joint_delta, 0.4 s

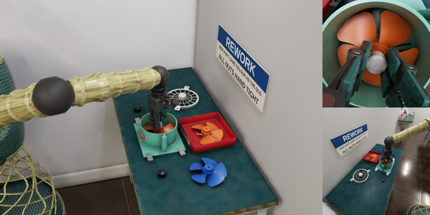R joints 139 47 34 100 -60 -71 -86, 744 -369 81, 0 1 -100, -88 -47 -1, 26. Torso joints 462. Camera 319 -1510 1025, 29 76 -58, 93 -36 0

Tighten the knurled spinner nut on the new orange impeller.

R541450416497562548982496
